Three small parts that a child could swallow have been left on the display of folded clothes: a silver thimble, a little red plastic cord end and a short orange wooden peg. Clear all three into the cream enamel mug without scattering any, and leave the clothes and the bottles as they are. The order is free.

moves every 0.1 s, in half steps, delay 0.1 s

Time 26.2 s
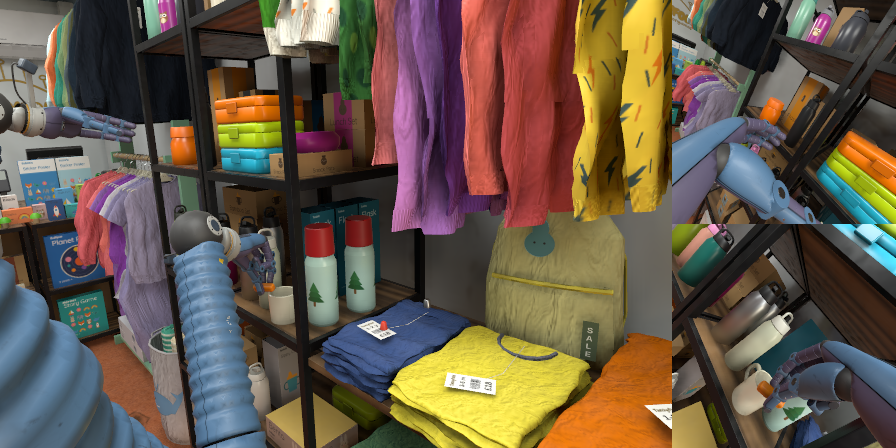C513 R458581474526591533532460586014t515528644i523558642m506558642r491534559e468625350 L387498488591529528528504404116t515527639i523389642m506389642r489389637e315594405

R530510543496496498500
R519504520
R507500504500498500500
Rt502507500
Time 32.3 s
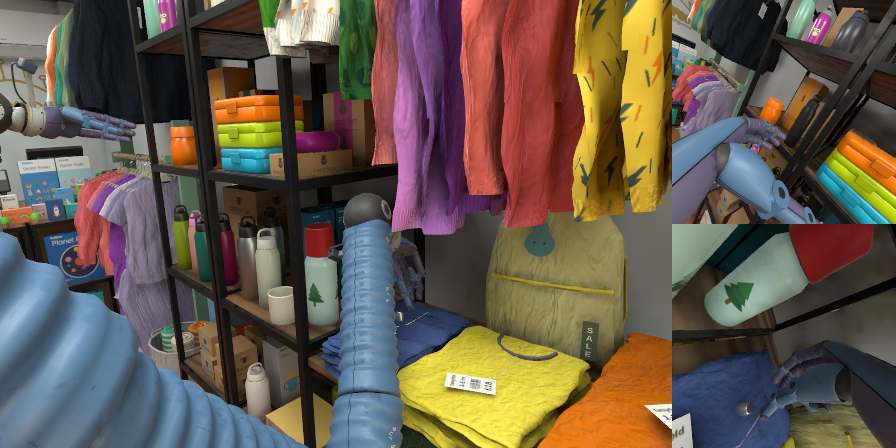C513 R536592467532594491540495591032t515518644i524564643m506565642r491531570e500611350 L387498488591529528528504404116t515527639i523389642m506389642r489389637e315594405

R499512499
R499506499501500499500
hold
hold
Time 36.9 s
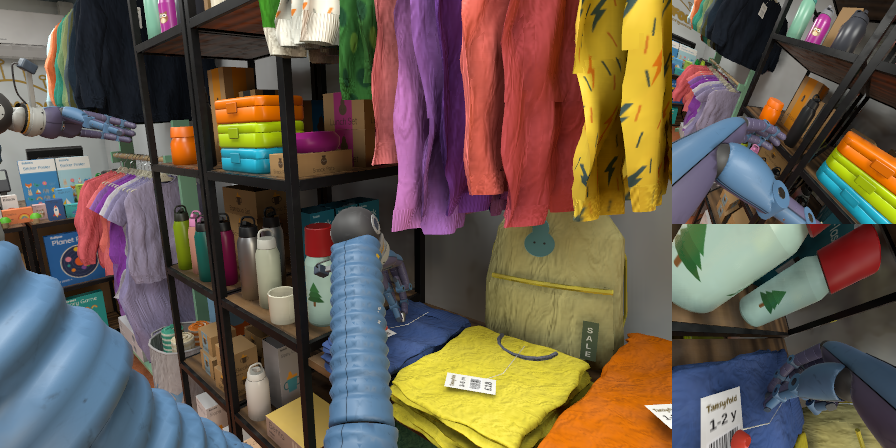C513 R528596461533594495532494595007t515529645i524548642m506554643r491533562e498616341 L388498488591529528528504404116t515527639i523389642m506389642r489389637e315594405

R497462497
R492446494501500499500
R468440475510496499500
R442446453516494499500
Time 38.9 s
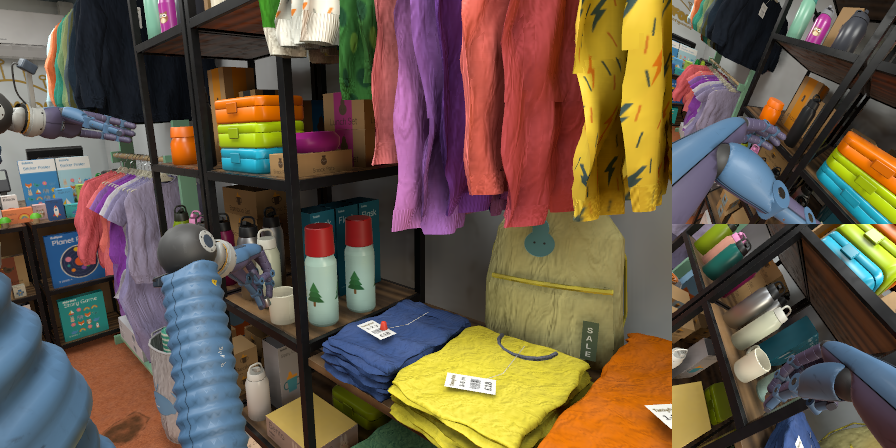C513 R459581456532589534522458588007t515529644i523548642m507554643r491534562e467631336 L387498488591529528528504404116t515527639i523389642m506389642r489389637e315594405

R514494602498502507500m499494497
R522500594497504508500t500506500e512466565
R529506569498504507500r500500499e524472543
R530508543500502506500e518484522
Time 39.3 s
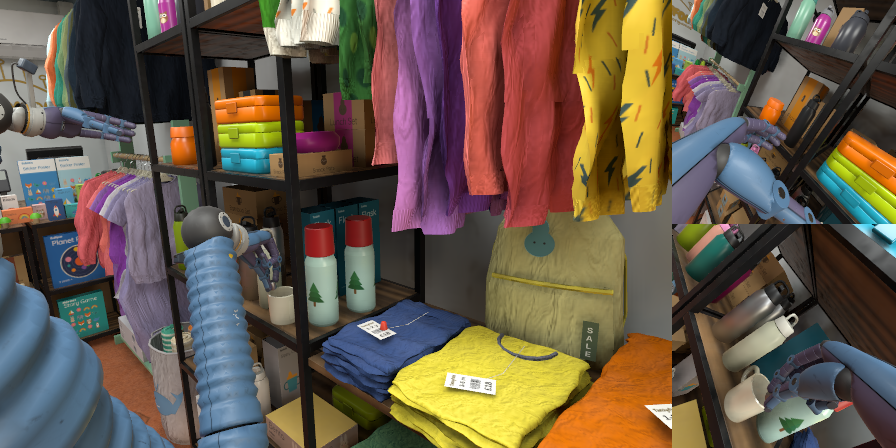C513 R460581478528591531527462589007t515529644i524547641m506554643r491534561e467624353 L387498488591529528528504404116t515527639i523389642m506389642r489389637e315594405

R518506519
Rt499503500i500501501m500495498
Rr500500501
hold
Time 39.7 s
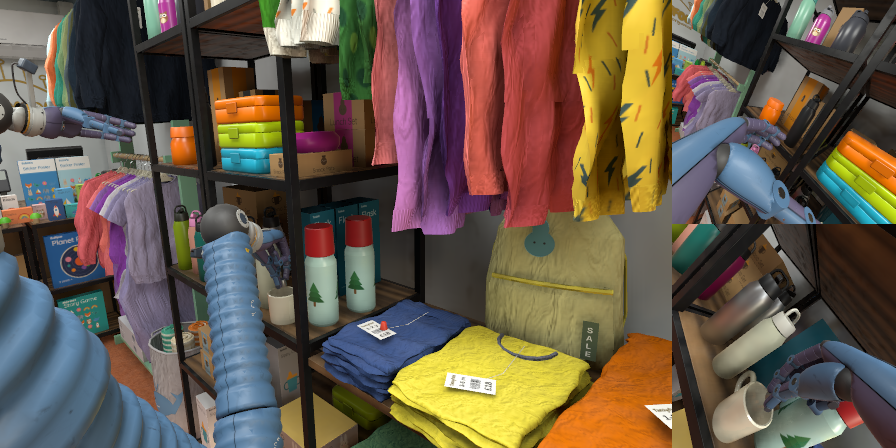C513 R464583484525592530528463589007t515529644i524548641m506554643r491534560e469622356 L387498488591529528528504404116t515527639i523389642m506389642r489389637e315594405

R500498497t500503500i500499499m500496498r500499502
R500510497r500499502
R500522497
R499530499r500500501
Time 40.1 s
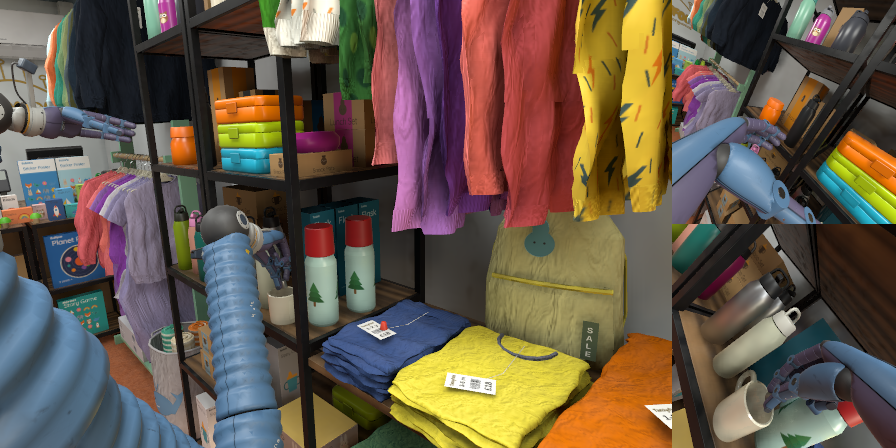C513 R464584484526592530528463589007t515528644i524548641m506554643r491534562e469622355 L387498488591529528528504404116t515527639i523389642m506389642r489389637e315594405

R499532499501500501500
R497526497
R497514497
hold
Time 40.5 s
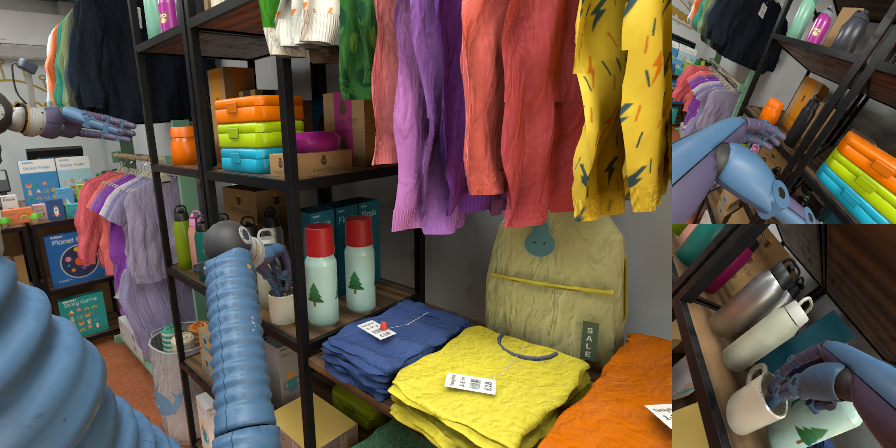C513 R465591484525592531529463588007t515528644i524547641m506554643r491534563e468624351 L387498488591529528528504404116t515527639i523389642m506389642r489389637e315594405

R499498499
hold
hold
R499494499t500502500m500498499
R499492499t500501500m500499500
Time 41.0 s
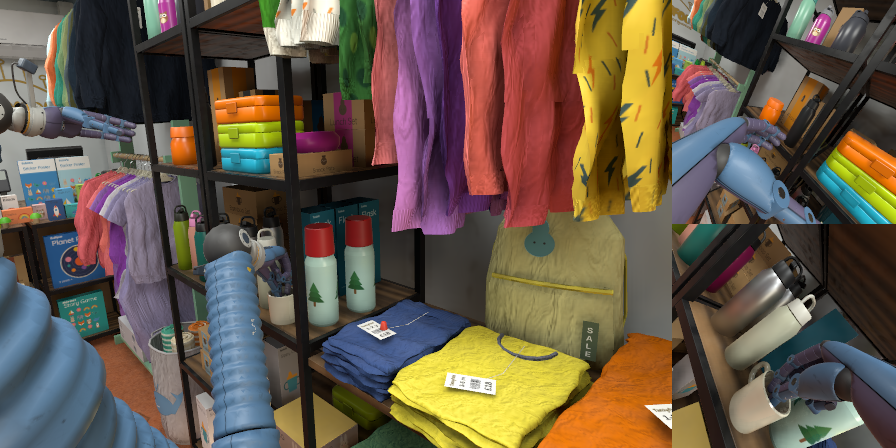C513 R464592484525592531529463588007t515528644i524547641m506554643r491534563e468625350 L387498488591529528528504404116t515527639i523389642m506389642r489389637e315594405

R499490499t500499500i500501500m500501500
R497484497t500499500
R497466497t500498500i500502500m500501499
R495450494i500502500m500501500
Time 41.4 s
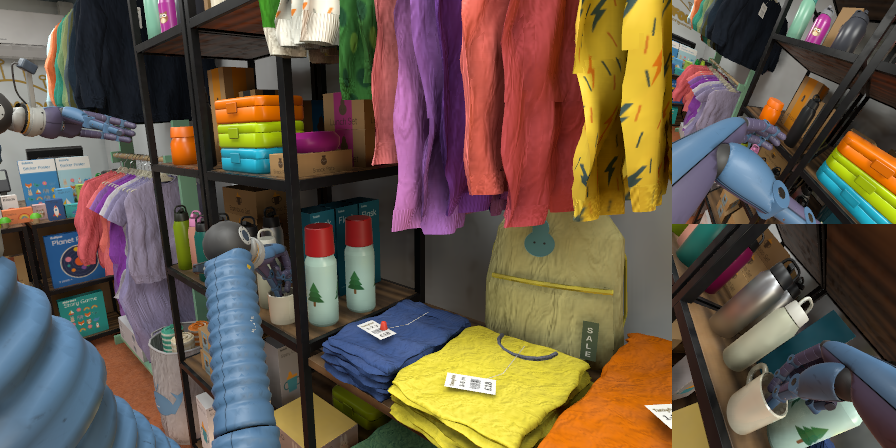C513 R464590483525592531528463588010t515527644i524548641m506555643r491534563e468624351 L387498488591529528528504404116t515527639i523389642m506389642r489389637e315594405

R484438474500502497500t500497500i500503500m500503500
R471438448500504494500i500506500r500499503
R466454420500504494500t500499500i500507501r500498505e496508487
R471476401499506493500r500498506e501518463
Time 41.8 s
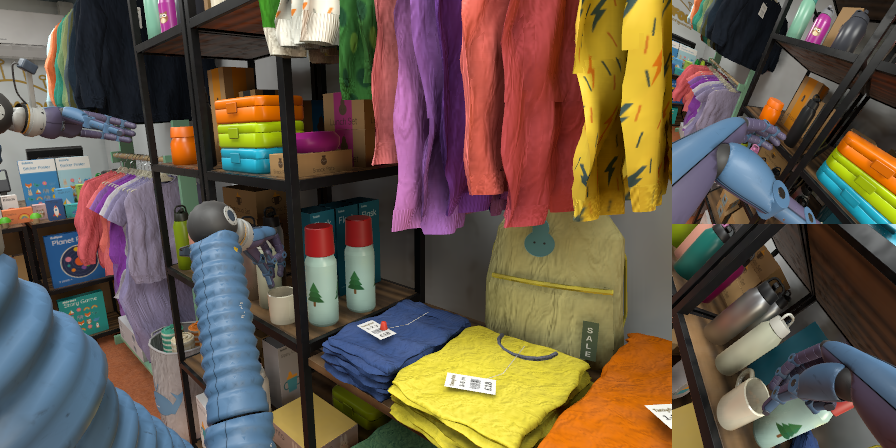C513 R461578476528591531529462588016t515524644i524553641m506558643r491533565e467623355 L387498488591529528528504404116t515527639i523389642m506389642r489389637e315594405

R482490390497508494500i500503501e503524448
R495494389499508496500r500500502
R514498391497508497500r500500501
R533498398494510497500r500500501
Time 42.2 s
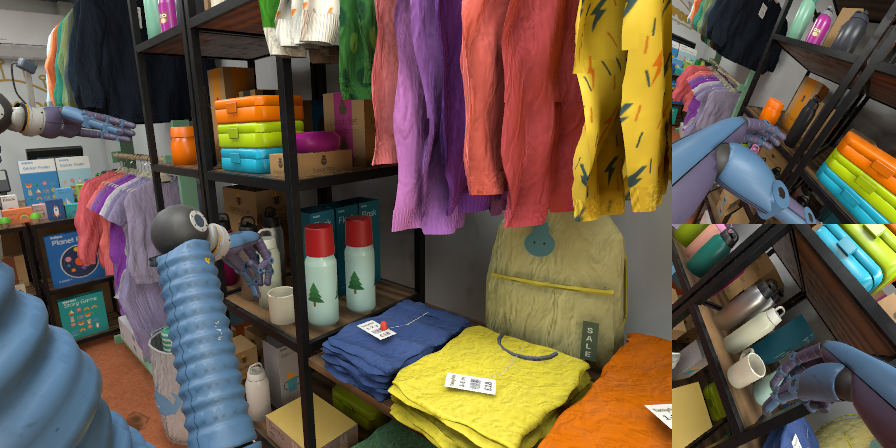C513 R458577454532590529532461586018t515525644i524557642m506558643r491531570e468627344 L387498488591529528528504404116t515527639i523389642m506389642r489389637e315594405

R558498410492512500500
R576498426491512503500e541502453
R594498451490512504500
R604498474487512504500
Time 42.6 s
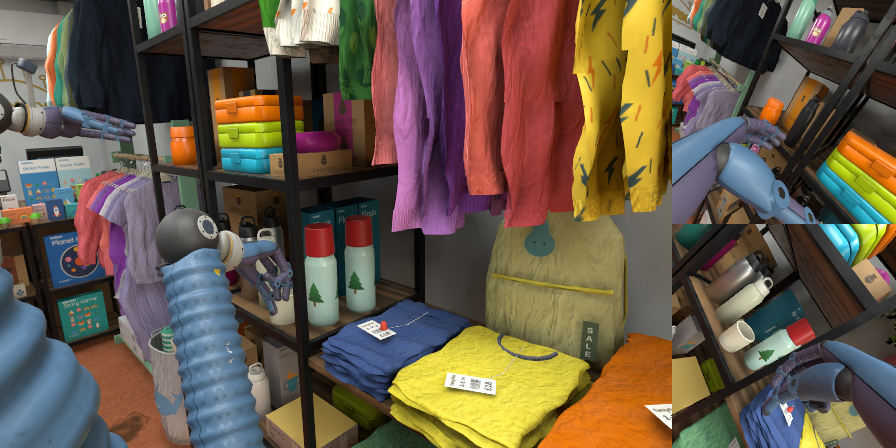C513 R472577436533592522539465585018t515525644i524558642m506558643r491531570e474630332 L387498488591529528528504404116t515527639i523389642m506389642r489389637e315594405

R608502498486512505500
R608500514486512505500
R608500525486510508500
R608500531484510509500
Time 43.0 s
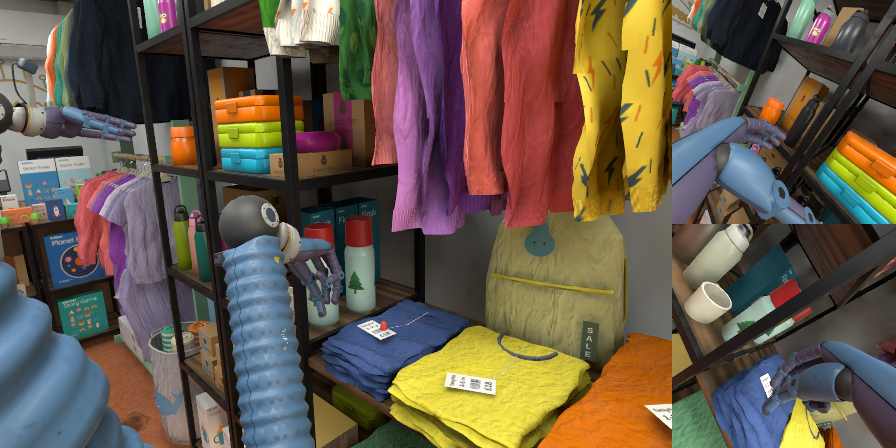C513 R495578436530595510547476585018t515525644i524558642m506558643r491531570e482627332 L388498488591529528528504404116t515527639i523389642m506389642r489389637e315594405

R604504535485510514500e537470539
R597508533487508515500
R575512528490506515500
R547514521491504514500
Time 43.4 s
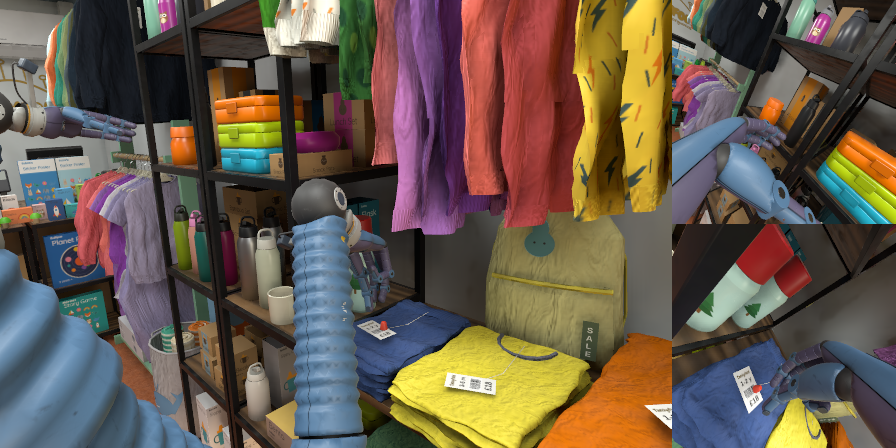C513 R516581442520598498554491584018t515525644i524558642m506558643r491531570e490621340 L388498488591529528528504404116t515527639i523389642m506389642r489389637e315594405

R521508511
hold
R499494499
hold
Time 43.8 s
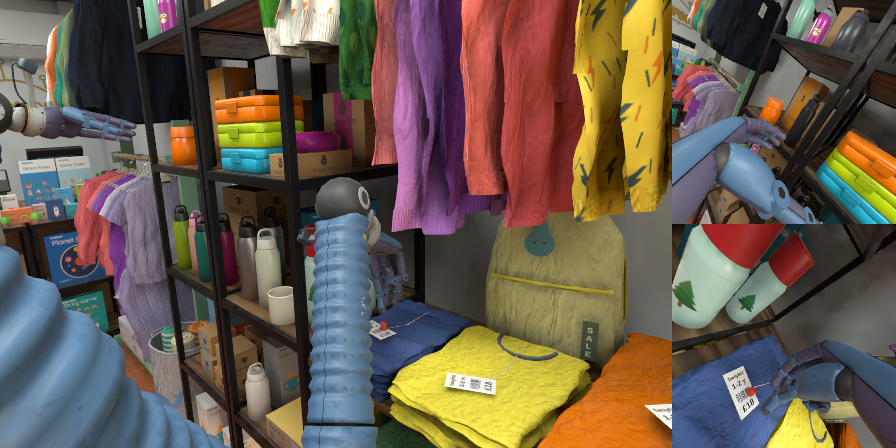C513 R520583444515599494556496583018t515525644i524558642m506558643r491531570e491619344 L387498488591529528528504404116t515527639i523389642m506389642r489389637e315594405

hold
hold
R496508504t500497500i500504500m501503499
R494520508t500493500i500507500m501507499
R494530508m500506500
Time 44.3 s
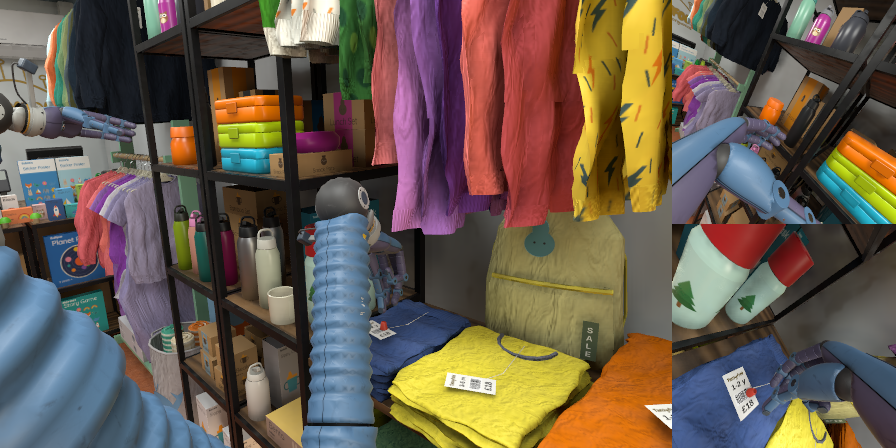C513 R520583445515599494556496583019t515524644i524558642m506559642r491531570e490619344 L388498488591529528528504404116t515527639i523389642m506389642r489389637e315594405

R494534505499502501500
R494532503
R496524501500500500500
R499514499
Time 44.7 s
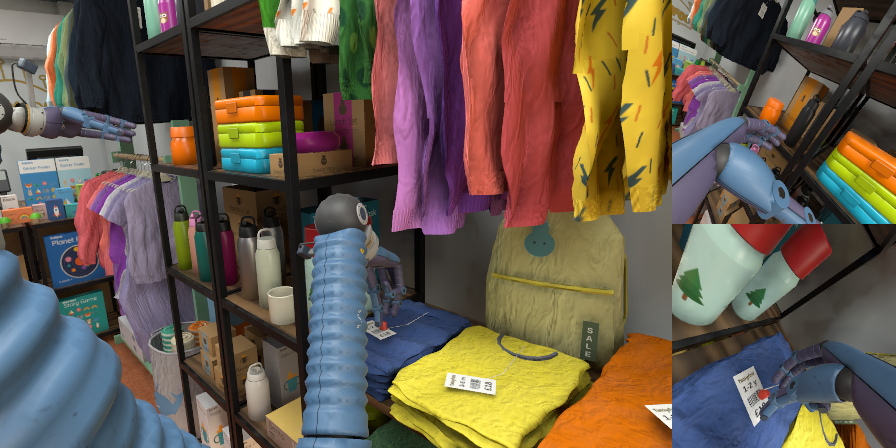C513 R519591447515599493556497583032t515518644i524564642m506565642r491531570e488621341 L388498488591529528528504404116t515527639i523389642m506389642r489389637e315594405

R499508499
hold
hold
hold
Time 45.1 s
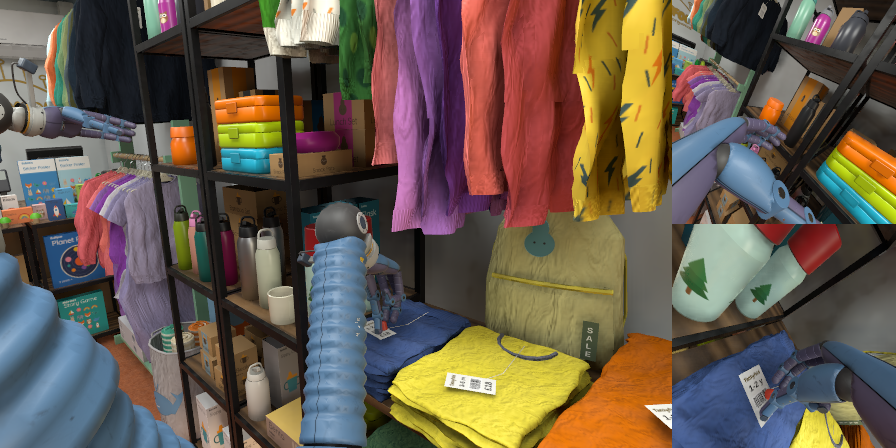C513 R519594447515599494556497583032t515518644i524564642m506565642r491531570e487622339 L388498488591529528528504404116t515527639i523389642m506389642r489389637e315594405

Rt500503500i500496500m500496500
Rt500505500i500495500m500495500
Rt500505500i500495500m500495500
Rt500505500i500495500m500495500
Rt500505500i500495500m500495500
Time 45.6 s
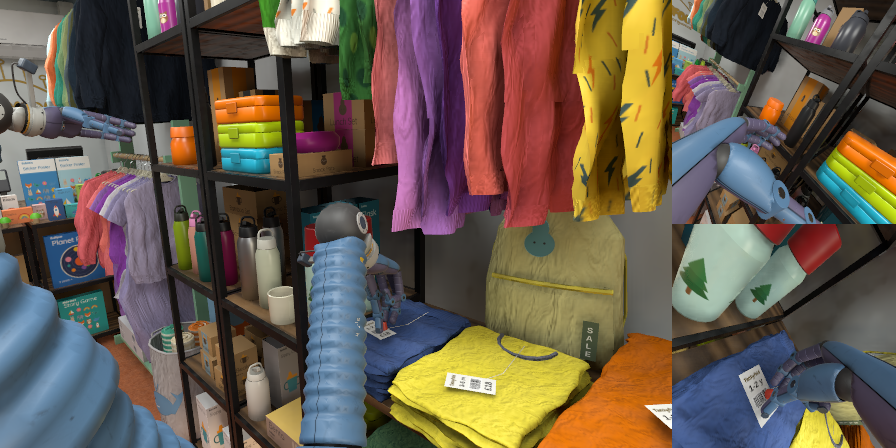C513 R519594447515599494556497583023t515522644i524560642m506560642r491531570e487622339 L388498488591529528528504404116t515527639i523389642m506389642r489389637e315594405

Rt500505500i500495500m500495500
Rt500504500i500495500m500494500
Rt500504500i500495500m500495500
Rt500504500i500495500m500494500
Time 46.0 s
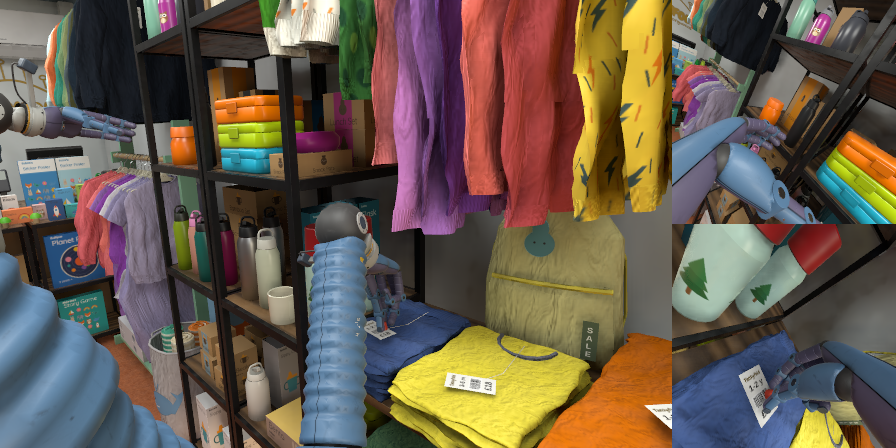C513 R519594447515599494556497583011t515528644i524554642m506554642r491531570e487622339 L388498488591529528528504404116t515527639i523389642m506389642r489389637e315594405

Rt500499500i500499500m500494500
Rt500499500i500498499m500499499
Rt500504499i499497498m500500498r500500499
Rt500506500m500501499r500500496
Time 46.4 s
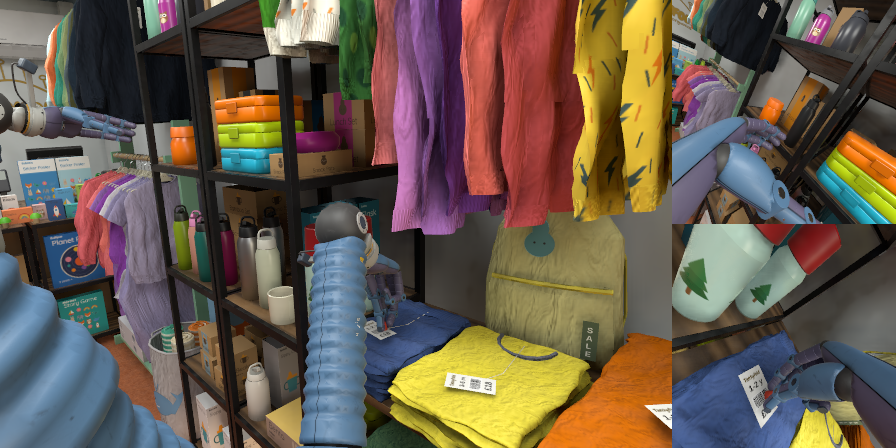C513 R519594447515599494556497583007t515527644i524551643m506547643r491531570e487622339 L388498488591529528528504404116t515527639i523389642m506389642r489389637e315594405

Rt500505500
Rt501503500i499497499m500498499r500500496
Rr500501497
hold
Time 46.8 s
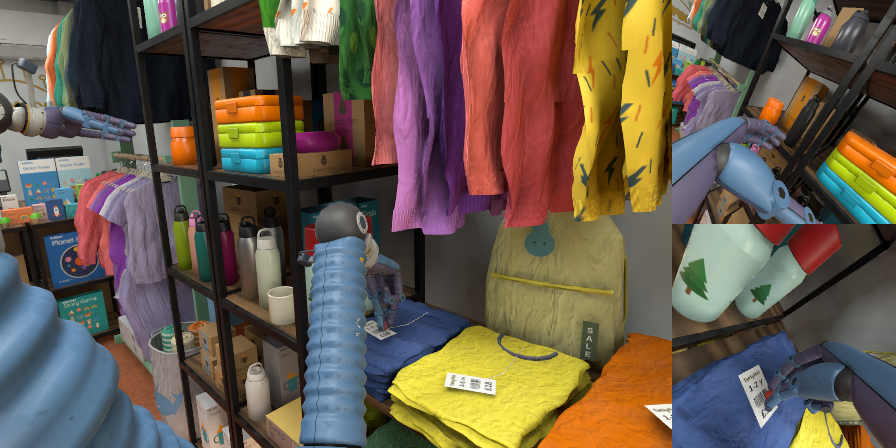C513 R519594447515599494556497583005t514530644i524551642m506549642r491531566e487622339 L388498488591529528528504404116t515527639i523389642m506389642r489389637e315594405

Rt501504500m500499500r500501498
Rr500501498
R497494497
R497486497
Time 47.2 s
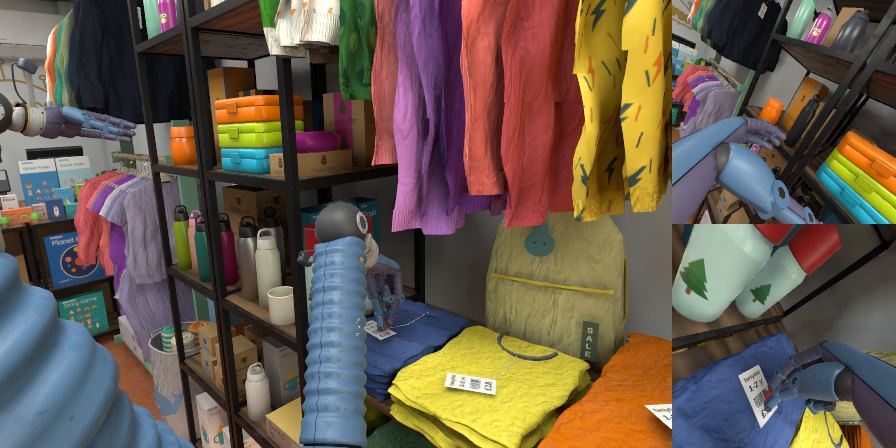C513 R519594447515599494556497583005t515529644i524551642m506548641r491533563e487622339 L388498488591529528528504404116t515527639i523389642m506389642r489389637e315594405

R499470499
R497452497501500499500
R485446490507496496500
R461456479517488489500
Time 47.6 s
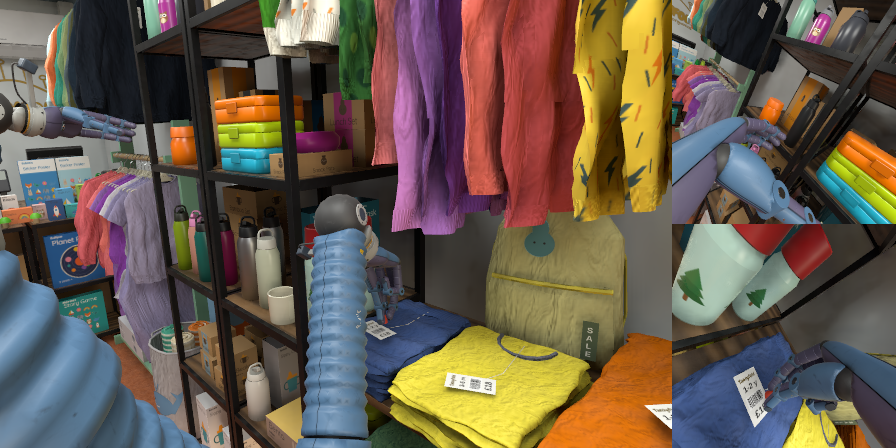C513 R519589447515599494556496583005t515529644i524551642m506548641r491533562e488621342 L388498488591529528528504404116t515527639i523389642m506389642r489389637e315594405

R436476467524482488500
R414492460527480488500t500505500i499496499m500498499
R402504460529482490500
R397508463527484491500t501506500i499495499m500497499r500501499
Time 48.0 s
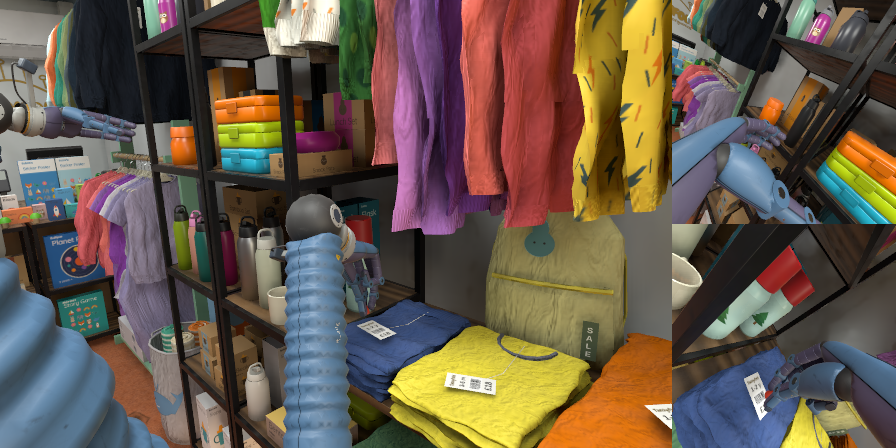C513 R507583442522597511546479586005t515530644i524551642m506548641r491533562e484626332 L387498488591529528528504404116t515527639i523389642m506389642r489389637e315594405

R394506468523486492500t501507500r500501498
R389504475519488494500
R390500491516490493500t501506500
R391498509513494493500t501505500m500499499e451516491
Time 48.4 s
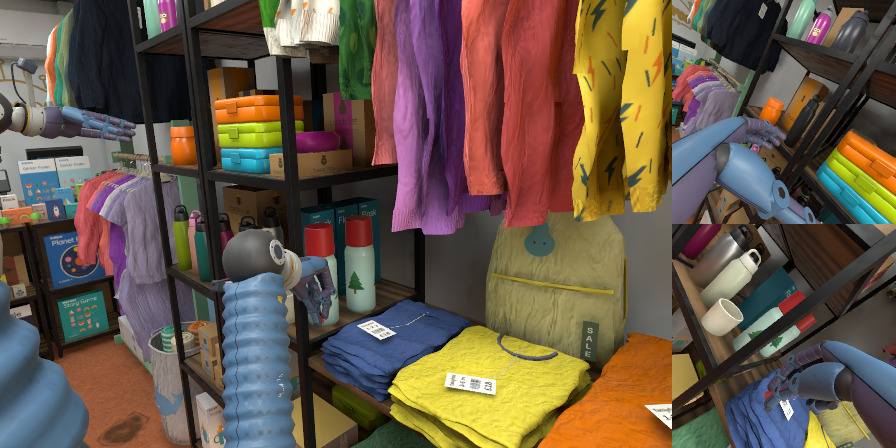C513 R485585436526592530535462585004t515530644i524551643m506547641r491534561e473634316 L387498488591529528528504404116t515527639i523389642m506389642r489389637e315594405

R398496532507496493500i499496498e462506524
R410492556503496494500r500500501e504490557
R431488578m500498499e513480584
R452486592497498500500t501506500
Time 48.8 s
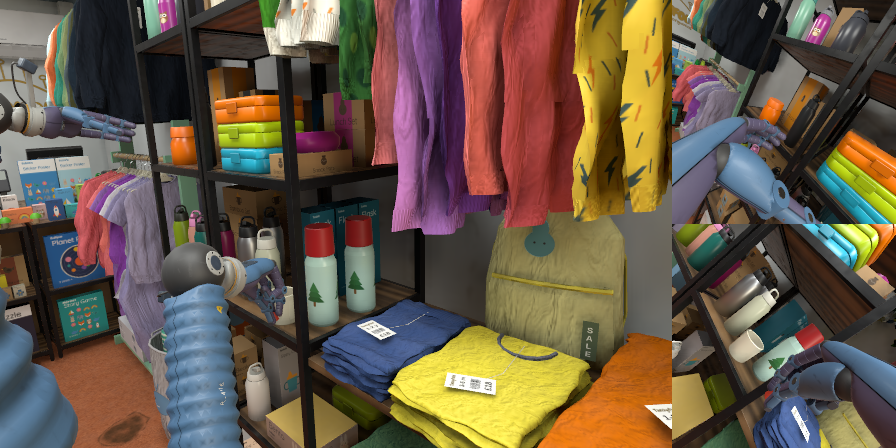C513 R464584443530588537530454584004t515530644i524551643m506547641r491534561e466635320 L387498488591529528528504404116t515527639i523389642m506389642r489389637e315594405

R474484601494498500500t501507500i499495498r500500499
R489480606494496503500e506462604
R506484604494496505500e522458594
R524490598494498505500e517460580
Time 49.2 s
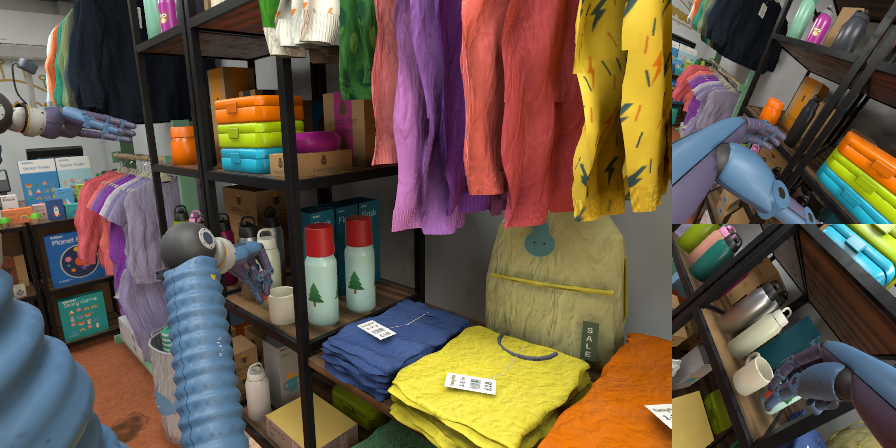C513 R458582464529589534528458586004t515530644i524550643m506547641r491534561e466629342 L387498488591529528528504404116t515527639i523389642m506389642r489389637e315594405

R531498583496498504500
R531504559497498503500
R522506532
R512500510t500505500r500501499
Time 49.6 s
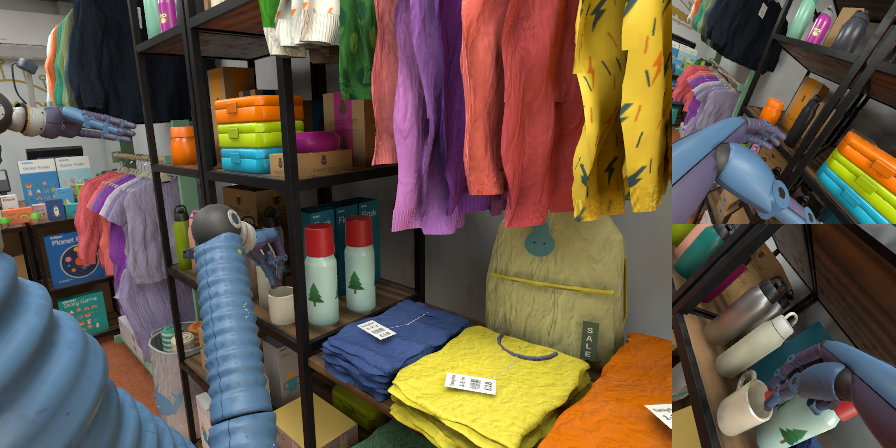C513 R463582482526591531528462588004t515530644i524550643m506547641r491534560e468622355 L387498488591529528528504404116t515527639i523389642m506389642r489389637e315594405

R503496500501498501500t500504500i499496499m500499500r500500501
hold
R499496499500500500500t501505500r500499502
R499504499
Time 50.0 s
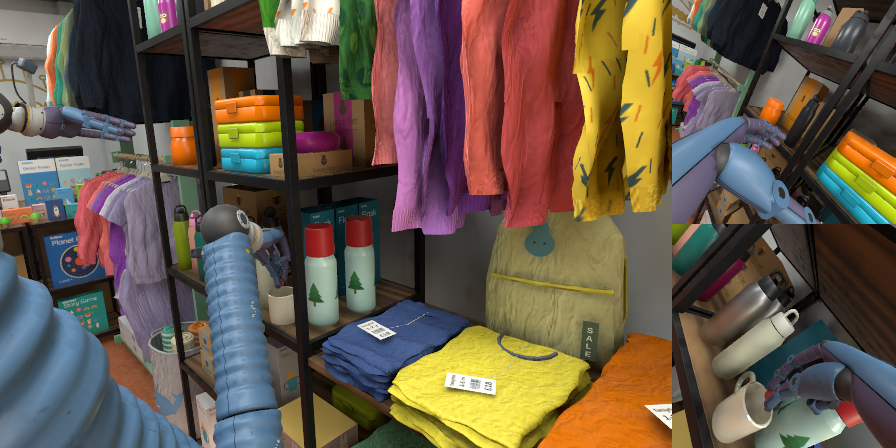C513 R464583483525592531528462588004t515530644i524550643m506547642r491534561e469622355 L387498488591529528528504404116t515527639i523389642m506389642r489389637e315594405

R499516499
R499528499
R499534499
R497532497
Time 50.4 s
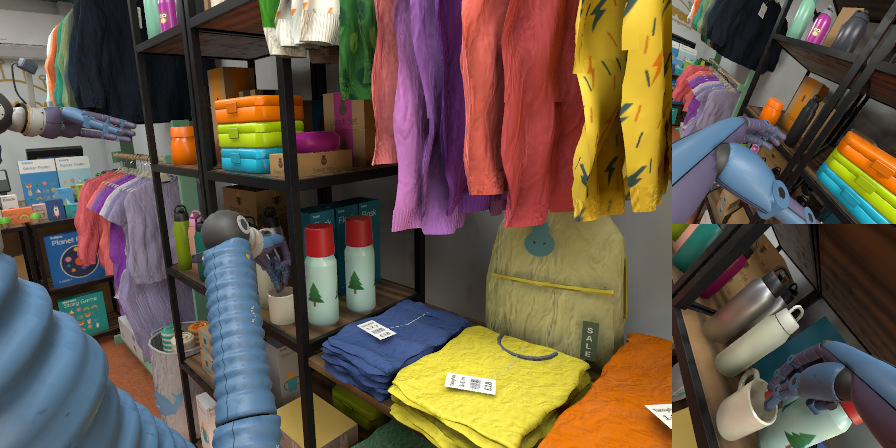C513 R464586484525592531528462588004t515530644i524550643m506547642r491534562e469623353 L387498488591529528528504404116t515527639i523389642m506389642r489389637e315594405

R497522497
R499508499
hold
hold
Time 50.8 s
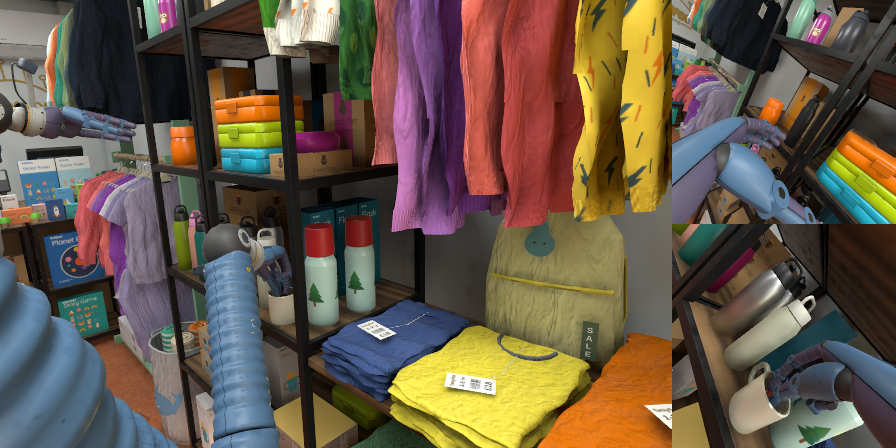C513 R464592484525592531528463588004t515530644i524550643m506547642r491534562e468625350 L387498488591529528528504404116t515527639i523389642m506389642r489389637e315594405

hold
Rt501502500i499498499
R499494499t500501500i500499500m500499500
R499490499t500499500i500501500m500501500
R499482499i500501500
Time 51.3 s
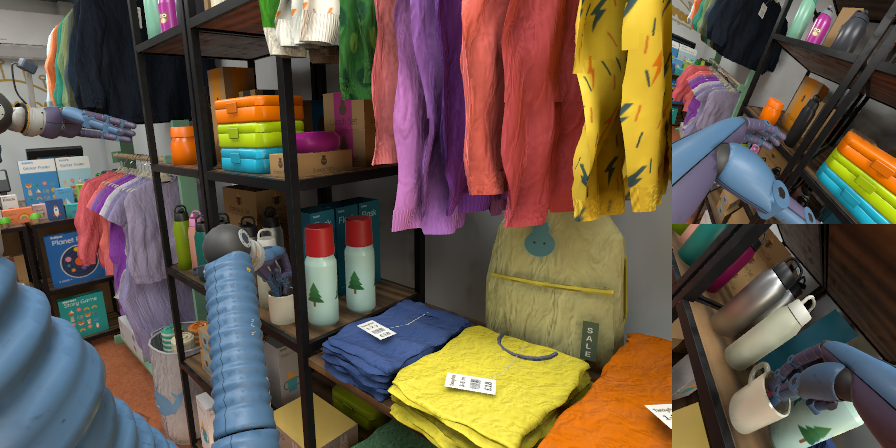C513 R464592484525592531528462588005t515529644i524551643m506547642r491534562e468625350 L387498488591529528528504404116t515527639i523389642m506389642r489389637e315594405

R497468497t500499500i500501500m500502500
R497456497t500498500i500501500m500502500
R499452499t500495500i500505499m500506500
R499458499t500495500i499507499m500509500r500499504
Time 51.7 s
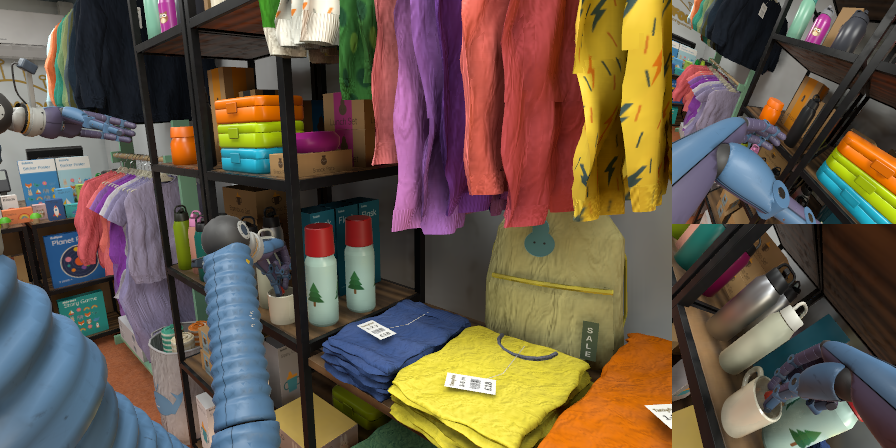C513 R464586483525592531528462588008t515528644i524552644m506549642r491534562e468623353 L387498488591529528528504404116t515527639i523389642m506389642r489389637e315594405

R499474499t500497500i499505499r500498506
Rt500499500r500498506
Rt500501500r500499504
Rr500500503
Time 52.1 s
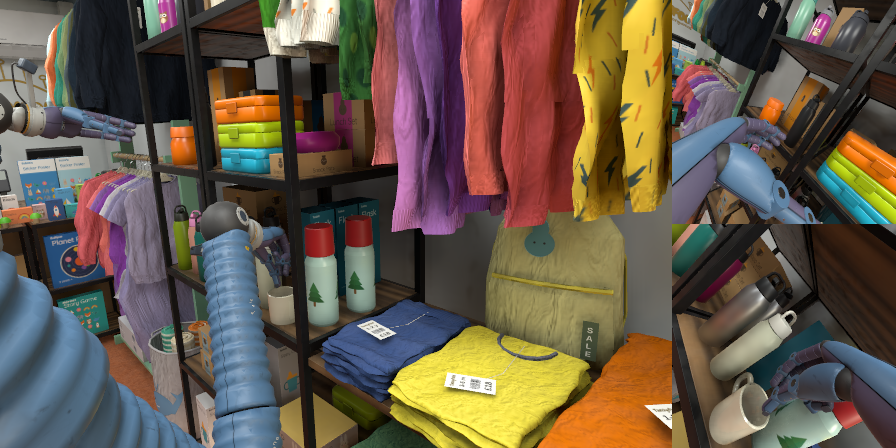C513 R464581484525592531528462588019t515524644i523558642m506558642r491532567e468622356 L387498488591529528528504404116t515527639i523389642m506389642r489389637e315594405

hold
hold
hold
R486492488t500496500i500504500m500504500
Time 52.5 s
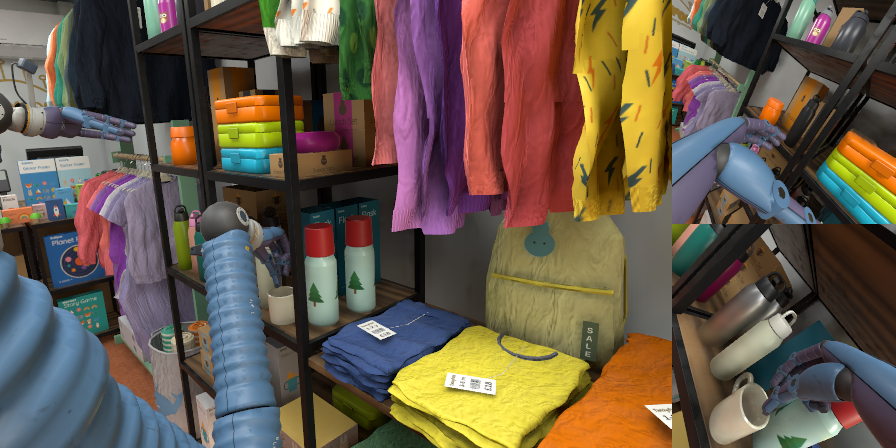C513 R464581484525592531528462588018t515525644i523558642m506558642r491532570e468622356 L387498488591529528528504404116t515527639i523389642m506389642r489389637e315594405

R472490476t500493500i500507500m500508500e494504497
R456488462t500490500i500510500m500510500
R444486451t500489500i500511500m500511501e486510488
R433482443t500488499i500511500m500511500e513500491
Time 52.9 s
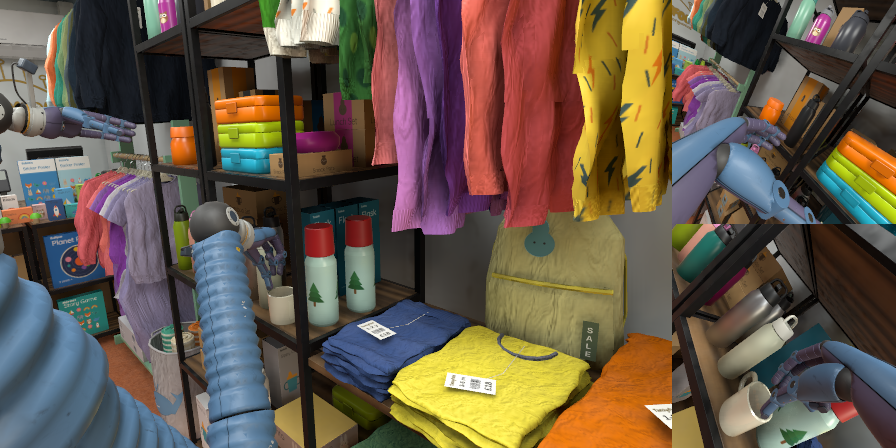C513 R459580479525592531528462588032t515518644i523565642m506565642r491532570e467623355 L387498488591529528528504404116t515527639i523389642m506389642r489389637e315594405

R430482440t500489499i500510500m500510500e514498492
R434484441499500501500e492506494
R438486446
R451488456
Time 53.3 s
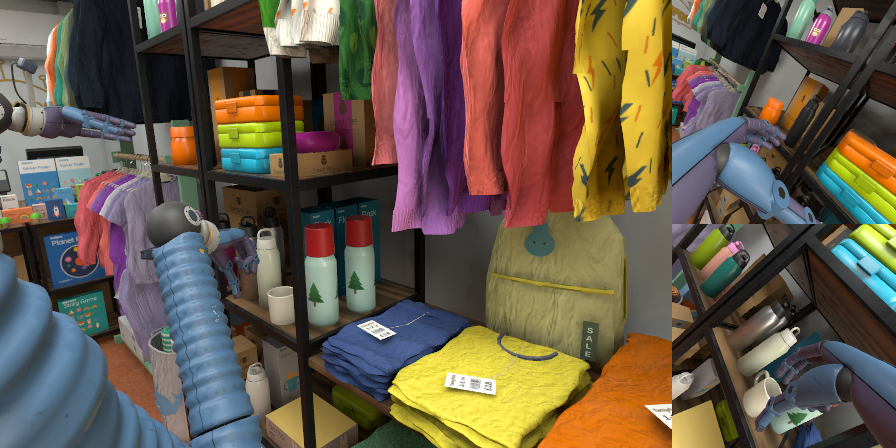C513 R445577467525592531528462588058t515505644i523578642m506578642r491532570e467624353 L387498488591529528528504404116t515527639i523389642m506389642r489389637e315594405

R464490470
R482492484
hold
hold
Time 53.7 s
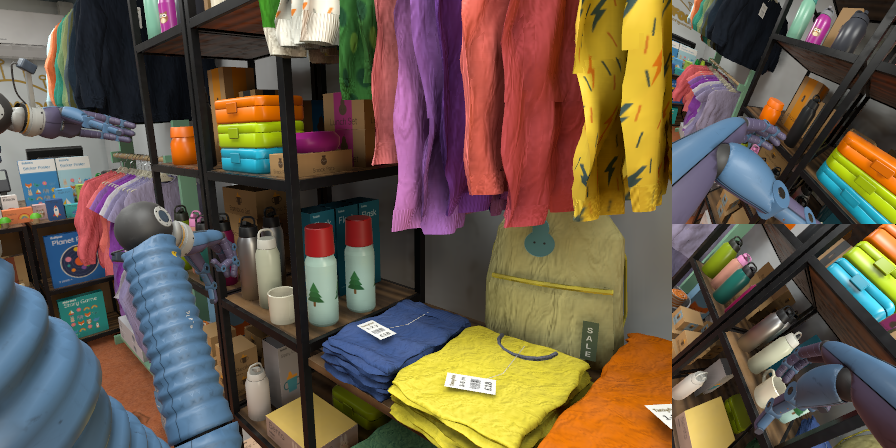C513 R438576461525592531528463588060t515504643i523579642m506579642r491532570e463625352 L387498488591529528528504404116t515527639i523389642m506389642r489389637e315594405

hold
hold
hold
hold
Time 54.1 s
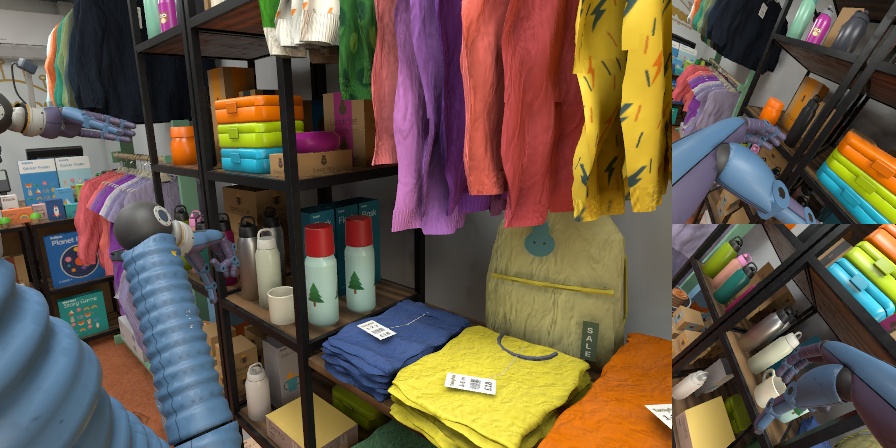C513 R438576461525592531528463588060t515504643i523579642m506579642r491532570e463625352 L387498488591529528528504404116t515527639i523389642m506389642r489389637e315594405

hold
hold
hold
hold
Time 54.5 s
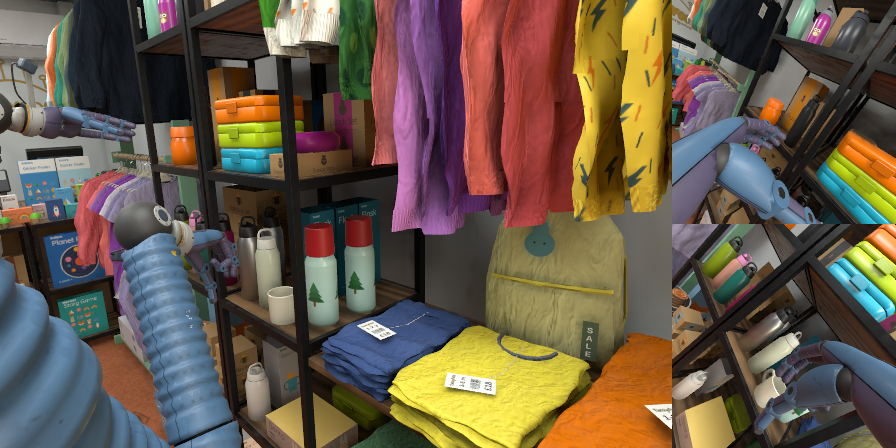C513 R438576461525592531528463588060t515504643i523579642m506579642r491532570e463625352 L387498488591529528528504404116t515527639i523389642m506389642r489389637e315594405

done
